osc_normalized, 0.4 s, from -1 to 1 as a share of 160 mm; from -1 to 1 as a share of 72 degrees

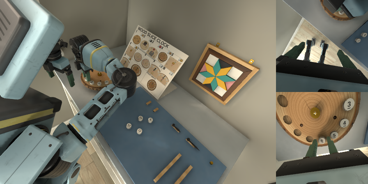R 515 -27 69, 0 0 -100, -44 -90 0, 33. L 370 -17 161, 0 0 -100, 0 -100 0, 110. Base. Camera 62 -487 624, 66 20 -73, 41 -91 12

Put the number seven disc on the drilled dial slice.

[-0.222, -0.408, 0.115, -0.001, -0.001, 0.223, 0.41, 0.000, 0.000, 0.000, 0.000, 0.000, 0.000, -1.00, 0.000, 0.000, 0.000]
